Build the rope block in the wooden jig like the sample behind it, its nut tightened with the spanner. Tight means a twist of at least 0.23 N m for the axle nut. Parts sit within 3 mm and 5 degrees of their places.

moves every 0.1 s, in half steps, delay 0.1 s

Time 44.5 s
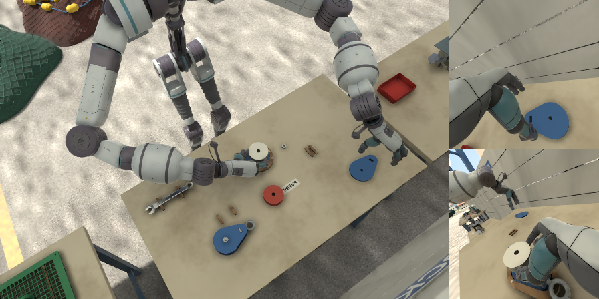C561 R510794399540559570587499451034t522521650i522596649m509555579e355746398 L626788394500600500410501543102t521503653i530381655m506381655e592723520

R501510498
R500510500
R500510500
R500510500
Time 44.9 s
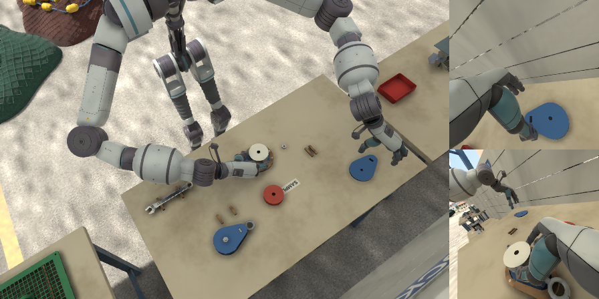C561 R510796399540559570587499451034t522521650i522596649m509555579e355747399 L627788394500600500410501543102t521503653i530381655m506381655e592723520

R499510502e501496498
R500510500e501496498
R500510500e502502501
R499512502e501506503
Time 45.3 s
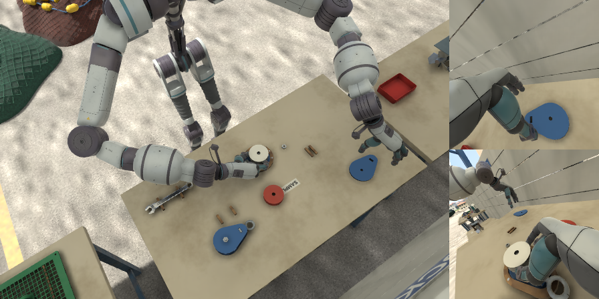C561 R510798399540559570587499451034t522521650i522596649m509555579e356747399 L627788394501600500410501543102t521503653i530381655m506381655e591722520

R500510500e501506503
R500508500
R500510500
R498510499
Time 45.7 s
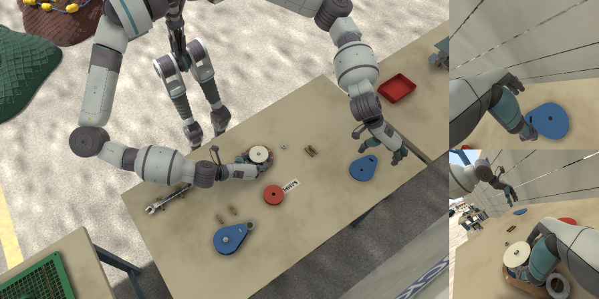C561 R510800399540559570587499451034t522521650i522596649m509555579e356748400 L626788394500600500410501543102t521503653i530381655m506381655e592723520

R500510500
R500510500
R500510500
R500508500
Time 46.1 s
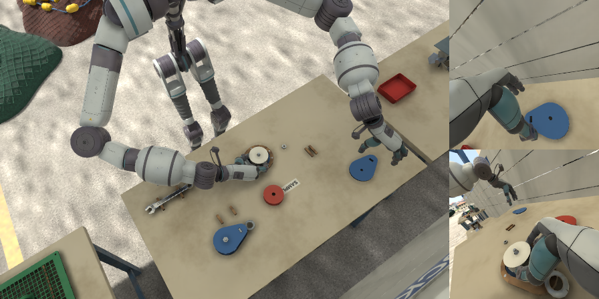C561 R510803399540559570587499451034t522521650i522596649m509555579e357750400 L627788394500600500410501543102t521503653i530381655m506381655e592723520

hold
hold
hold
Rt501515498i502487497 L493512500
R500502500t500501500i500500501 L485526497
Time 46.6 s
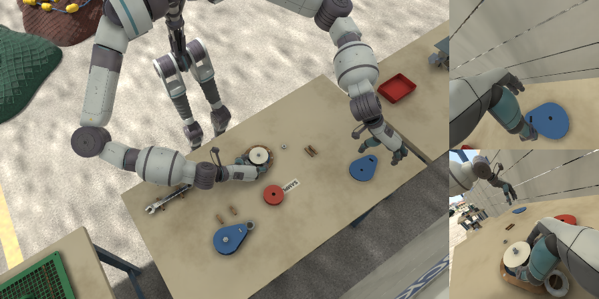C561 R510803399540559570587499451034t523521650i522596649m509555579e357750401 L626788394500600500410501543102t521503653i530381655m506381655e591723520

Rt500500501i500501501 L475542495
Rt501499500i500501502 L471548493
Rt500499501i500501503 L473550494500502500500
Rt500499500i500501504 L479544495e493514493
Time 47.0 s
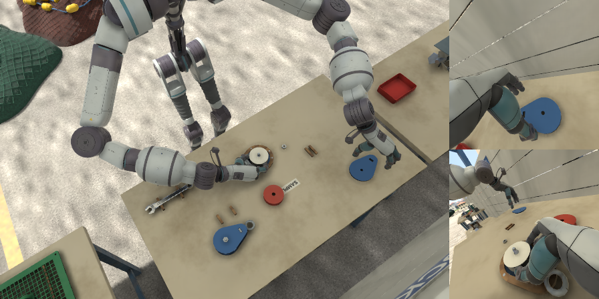C561 R510804399540559570587499451036t523520651i522598650m509555579e357750401 L622796393500600500410500543102t521503653i530381655m506381655e590727519

R500498500t500495501i500505504m500500501 L488534499
R502494501t502486502i499514503m500499507 L496524499
R502480501t502478502i500521501m500500507 L499514502
R501462498t501475500i500525498m500500507 L500504500
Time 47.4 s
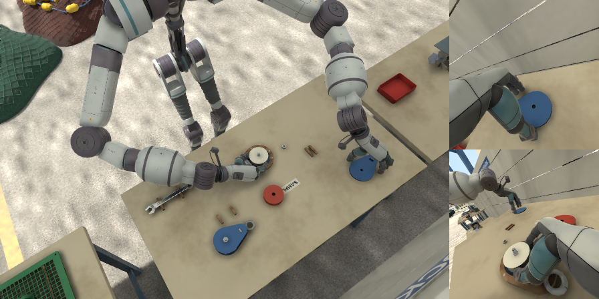C561 R510803399540559570587499451043t523514652i522601655m509555581e357750401 L619803393500600500410500544102t521503653i530381655m506381655e588730518

R493446493t497489499i500514498m500500507
R483438486t497500500i499501500m500499506
R472438476i500495500m500500505e472460488
R465442469500500500500
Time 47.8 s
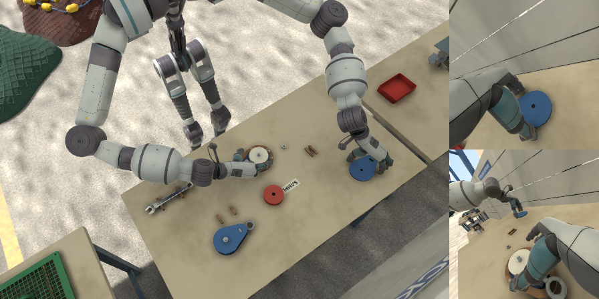C561 R508793398540559570587499451073t522495653i522623654m509554590e354745399 L619804393500600500410500544102t521503653i530381655m506381655e588730518

R469454474i500498500
R478472483t500501500
R491484492
hold
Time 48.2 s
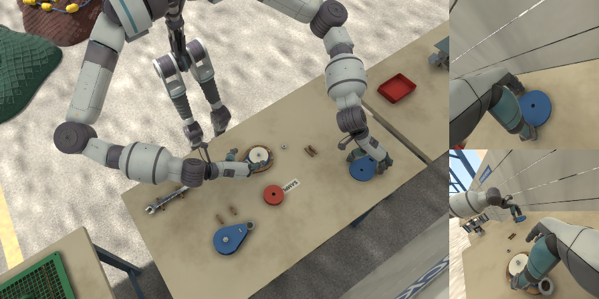C561 R502783393540559570587499451069t521498653i521618655m509555593e348738397 L618804393500600500410500544102t521503653i530381655m506381655e588730518

hold
hold
L500500500
L500504500
L500508500
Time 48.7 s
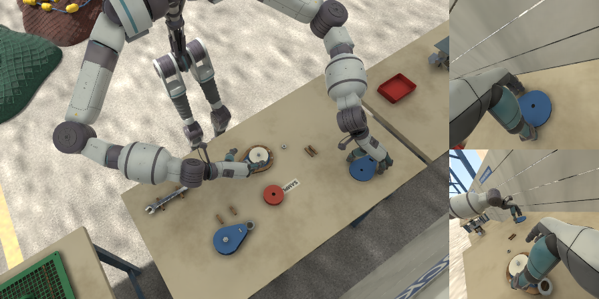C561 R502782392540559570587499451068t521498653i521618655m509555593e348738397 L619804393500600500410500544102t521503653i530381655m506381655e588730518

L500510500
L501510498
L500510500
L499500502m500499500
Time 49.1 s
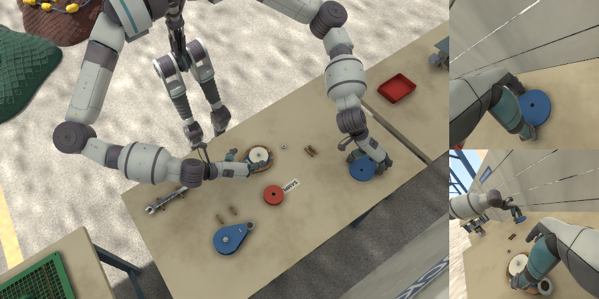C561 R502782392540559570587499451068t521498653i521618655m509555593e348738397 L619805392500600500410501544101t521503653i530381655m506382654e588730518

hold
hold
L501500498
hold
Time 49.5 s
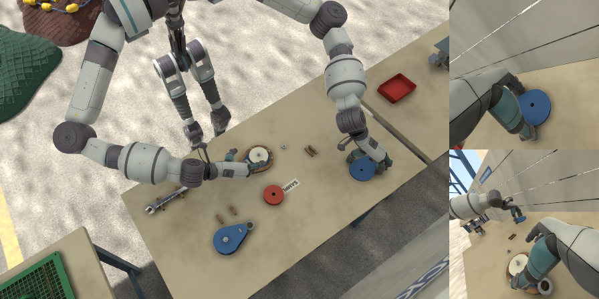C561 R502782392540559570587499451068t521498653i521618655m509555593e348738397 L619805393501600500410501544102t521503653i530381655m506381654e588731518

hold
L500498500t500499500m500502501
L500494500t500495500i500504500m500506500
Lt500492500i500507500m500509500
Lt500490500i500510500m500511500
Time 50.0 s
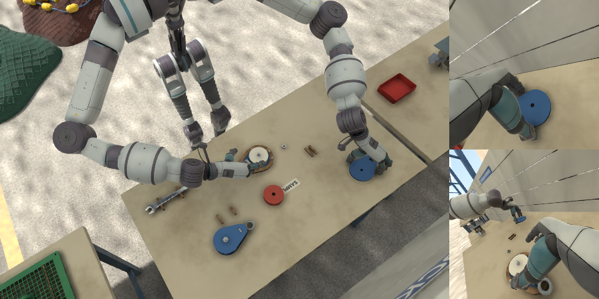C561 R502782392540559570587499451068t521498653i521618655m509555593e348738397 L619805393500600500410500544099t522502654i530382655m506383655e588730518

Lt500490500i500510500m500511500
Lt500490500i500510500m500511500
Lt500490500i500510500m500502500
Lt500490500i500510500m500498500
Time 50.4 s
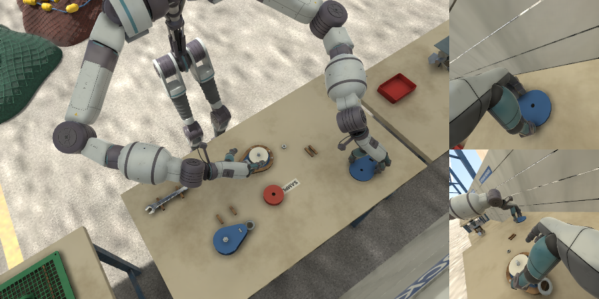C561 R501782392540559570587499451068t521498653i521618655m509555593e348738397 L619804393500600500410501544075t521490654i530395655m506396655e588730518

Lt500491500i500504500
Lt500502500i500501500m500501500
Lt501491499i500508499m500506499
Lt502478497i500517498m500510499
Lt502467494i500523496m500512498
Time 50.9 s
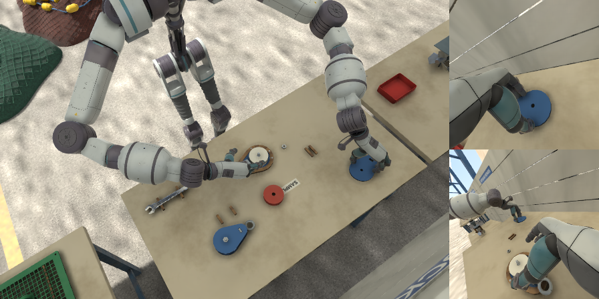C561 R501782393540559570587499451068t521498653i521618655m509555593e348738397 L619804393500600500410501544067t521486653i530400655m506396654e588730518

hold
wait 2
R488494489493508500500 L498494499
R476488481486518503500 L497484501502502501500
R467484477481524504500 L493470500
